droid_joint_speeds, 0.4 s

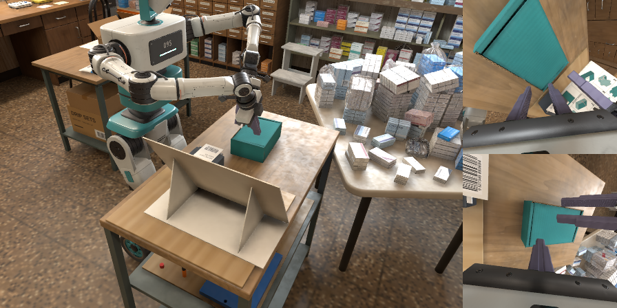R joints 92 24 -92 68 -70 69 35, 585 -37 128, 5 46 -89, -10 89 45, 0. L joints 105 38 -116 107 -75 33 -62, 489 15 115, 20 -60 -78, 79 -37 49, 45. Torso joints 386. Base. Camera 1050 -1058 811, -40 71 -58, 86 51 3

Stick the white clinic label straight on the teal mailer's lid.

[-0.02, -0.04, 0.02, -0.16, 0.02, 0.03, -0.14, 1.00, -0.13, -0.22, 0.01, 0.36, -1.78, -0.36, 0.76, 0.65, 0.003, 0.000, 0.000, 0.000]
